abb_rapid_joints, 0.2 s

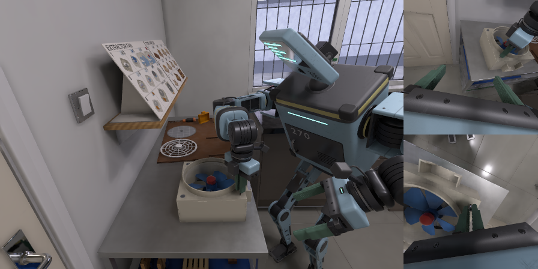R joints 121 2 -83 72 -91 97 -115, 540 38 138, 0 0 -100, -7 100 0, 8. L joints 103 70 -60 112 -79 56 -13, 550 258 219, 47 -61 -64, -79 -61 1, 110. Torso joints 368. Base. Camera 910 456 606, -44 -79 -43, -86 51 -6
T_ROB_R: MoveAbsJ [121.2,2.5,-83.5,71.7,-90.7,96.8,-114.5], vmax, fine, tool0;
T_ROB_R: g_MoveTo 7.7;
T_ROB_L: MoveAbsJ [102.8,69.9,-60.1,112.0,-79.3,55.9,-13.2], vmax, fine, tool0;
T_ROB_L: g_MoveTo 110.0;
Set_torso [368.5];
Set_base [0.0,0.0,0.0];

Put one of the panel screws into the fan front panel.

T_ROB_R: MoveAbsJ [120.6,2.5,-83.8,71.9,-91.1,96.3,-114.5], vmax, fine, tool0;
T_ROB_R: g_MoveTo 0.3;
Set_base [0.0,0.2,0.0];
